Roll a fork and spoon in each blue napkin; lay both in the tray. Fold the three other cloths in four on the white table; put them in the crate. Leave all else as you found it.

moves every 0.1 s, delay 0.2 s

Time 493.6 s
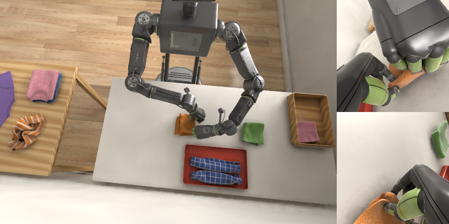C574 R535777319477593471597525503002t515532625i517553626m506544563r490541557l479541552e452724355 L536777299474596499596527502000t515458623i515439625m506456567r491460559l479460553e615738357

R499484502i503479490r500502499 L499484501500499499500r500499499l500499499
R499481502501499500500t502525491 L498480501m500499498r500499499l500499499
R498481501 L497480501
R497481501 L496480501r500499499
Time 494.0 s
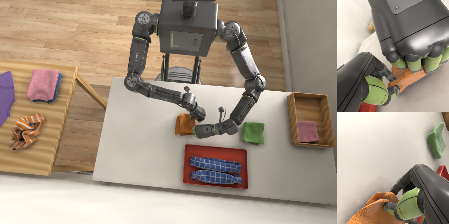C574 R535772319477593472597524503001t515532625i517553625m506545563r490542556l478542551e452722355 L536772299475597499597525503000t515458623i515439625m507456564r490459557l479459552e616736357

R497481501500501500500 L495481501r500499499
R496481501 L495481501501501500500
R495481501500502501500 L494481501501502501500r499499499
R495481501 L493481501500502501500
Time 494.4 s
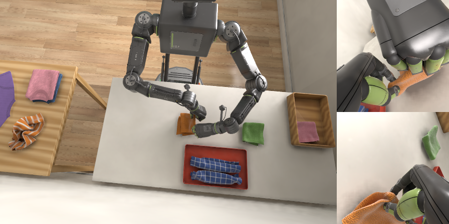C574 R533763319477593472597525503001t515532625i517553625m506545563r490543556l478542551e451717354 L534764299475597500597525503000t515458623i515439625m507455563r490458556l478459551e616733355

R495481501500502501500 L493482502
R495482502 L494482501500501500500
R495482502500501500500 L494482501500502501500
R495484501500501500500 L494484501
